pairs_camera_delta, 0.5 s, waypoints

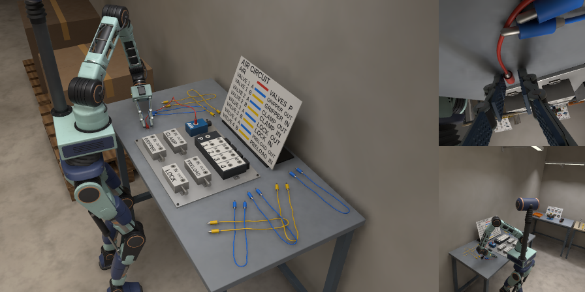R -345 -112 2024, 22 96 -20, 96 -17 24, 22. Base. Camera 1161, 1 -79 -61

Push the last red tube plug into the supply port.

position x=-2 y=+2 z=+2 rotation rx=+0.5 ry=+0.0 rz=+0.0 grip=-22 | base forward=+0 left=+0 turn_left=+0.0
